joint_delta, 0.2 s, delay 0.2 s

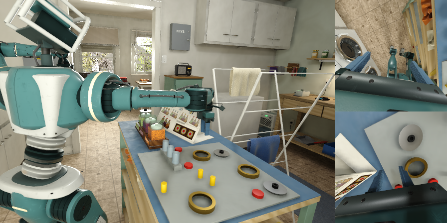R joints 91 75 -96 73 -90 85 -119, 450 -558 107, 1 -2 -100, -89 -45 0, 42. L joints 143 53 -121 120 -57 88 -122, 352 221 288, 0 0 -100, 0 -100 0, 110. Torso joints 423. Base. Camera -549 -591 469, 94 23 -25, 25 -97 3

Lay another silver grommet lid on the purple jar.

R449523503355534467344500
